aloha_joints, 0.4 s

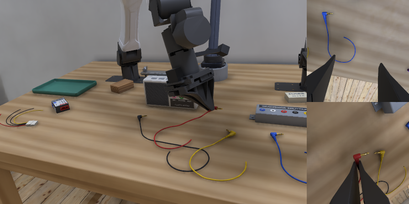R joints 46 28 90 44 84 68, 332 60 47, 14 29 -94, 35 88 33, 6. L joints 1 23 76 79 91 3, 399 295 127, 4 1 -100, -4 100 1, 75. Camera 895 183 318, -83 -40 -40, -39 92 -10
[0.012, 0.394, 1.323, 1.381, 1.582, 0.057, 1.00, 0.795, 0.486, 1.564, 0.774, 1.468, 1.192, 0.08]

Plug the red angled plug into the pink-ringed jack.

[0.012, 0.394, 1.323, 1.381, 1.582, 0.057, 1.00, 0.774, 0.595, 1.307, 1.000, 1.420, 0.716, 0.01]
